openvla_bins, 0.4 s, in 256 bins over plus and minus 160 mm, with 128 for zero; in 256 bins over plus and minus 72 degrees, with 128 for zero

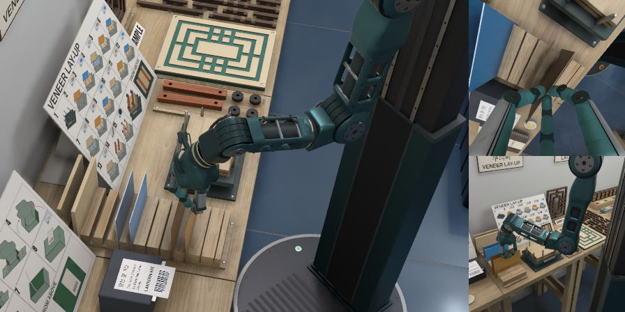R -88 103 1704, -7 66 75, 98 18 -6, 6, tips 0 -11 153, 10 6 153, -9 5 153. Base. Camera 1487, 7 -66 -75

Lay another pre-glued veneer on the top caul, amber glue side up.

128 128 128 128 128 128 0 128 136 124 119 122 122 138 123 122 128 128 128
